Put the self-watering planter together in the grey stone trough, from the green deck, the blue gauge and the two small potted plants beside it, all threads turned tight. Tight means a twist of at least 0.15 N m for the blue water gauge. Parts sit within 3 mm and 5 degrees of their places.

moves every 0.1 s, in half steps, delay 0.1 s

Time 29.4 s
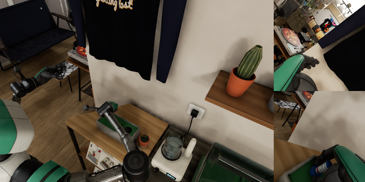C544 R470724426501600506516494598021t513529624i524566625m505565624r491541558l479540552e509669324 L408661448598498520519492402096t515512623i521394624m504394625r487393622l472396602e333737394

R497500505499618497500t504518494l500501499
R497500505499620497500i498491497r499501499e440494608
R497500505499620497500t505519494r500502499l500501499
R496500507498620499500t505523493i499490497m499491497e417490604
R496500507497620498500t506526491i499488496m499490496e408466591
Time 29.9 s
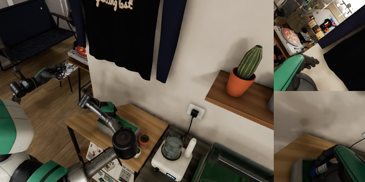C544 R469724427506600502593494537022t513528624i523565625m506565624r490543556l478542551e497668347 L408661448598498520519492402096t515512623i521394624m504394625r487393622l472396602e333737394

R497500505498612496500t506527491m500489496e403448577
R499498506499574497500e432464548
Rt506525491i497487496
R501498503500506500500t507523492i497487496
Rt507522492i497488496
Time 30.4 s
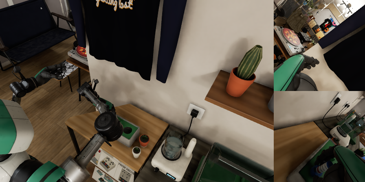C544 R469723427506600498596494474021t512530624i524566625m506567625r490543556l478542551e481661362 L408661448598498520519492402096t515512623i521394624m504394625r487393622l472396602e333737395

Rt506516495i498491498m500491497
R501498503500498500500t501506499i500497499m500497499e497494501
R499498502500496500500t499500500i501500500m500501500e497486498
R499500502500490500500t499499500i500501500m500501500e498482496
R499500502500484500500t500499500i500502500m500502500e502482492
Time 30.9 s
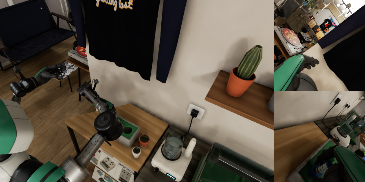C544 R469723427506600498597494475025t512528624i524567625m506568625r490543556l478542551e480660362 L408661448598498520519492402096t515512623i521394624m504394625r487393622l472396602e333737395

R500498500500468500500t500498500i500502500m500502500
R501498498500448500500t501494500i500505500m500504500r500499501l500499501
R502500497500420500500t502495500i500504500m500504500r500499502
R503500495500398500500t502496500i499502500m500502500r500498506l500499504
R501500494500386500500t502499500r500499504l501499504
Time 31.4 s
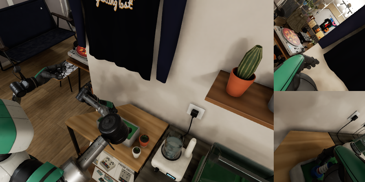C544 R469724427507600500597494522035t513522624i524572625m506573625r490542557l478541552e486655355 L408661448598498519519492402096t515512623i521394624m504394625r487393622l472396602e333737394

R501498494502382501500m500499500r500497504l501499506e573500402
R502498497502382501500r500499505
R502498497502384501500l500499504e556518403
R504498498502396501500r500501503l500500502
R503498499501408503500l500500501
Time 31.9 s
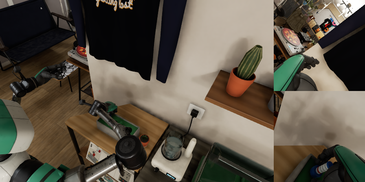C544 R469724426504600505532494595035t514522624i523572625m506572625r490540565l479539559e503657332 L408661448598498519519492402096t515512623i521394624m504394625r487393622l472396602e333737395

R503500499501416503500r500500501
R504498500502420504500
R503498502503424502500
R503498502502426501500e507548509
R503500502499420502500e503570523
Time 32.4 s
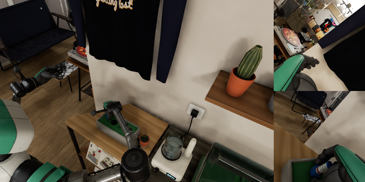C544 R470723426499600507461494592035t514522624i523572625m506572625r490540566l478539559e508663323 L408661448598498520519492402096t515512623i521394624m504394625r487393622l472396602e333737394

R503500502499412502500e494582541
R502500501501402503500
R502502501501390503500
R501500503501384503500
R498500503500382500500
